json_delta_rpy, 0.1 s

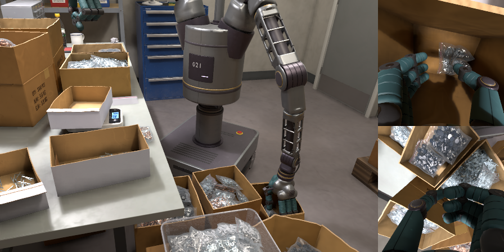R 520 -464 1015, 7 -6 -100, 10 99 -5, 0, tips 0 0 232, 37 18 173, 0 18 173, -37 18 173. L 225 540 94, 8 -2 -100, -63 -77 -4, 77, tips 0 52 232, 37 -53 234, 0 -53 234, -37 -53 234. Camera 1512 672 1239, -78 -42 -46, -49 87 3

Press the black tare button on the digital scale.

{"right": {"position": {"x": 11.1, "y": 21.3, "z": 2.0}, "rotation": {"roll": -0.8, "pitch": -1.3, "yaw": -1.8}}, "left": {"position": {"x": -0.3, "y": 0.2, "z": 20.9}, "grip": 0.39}}
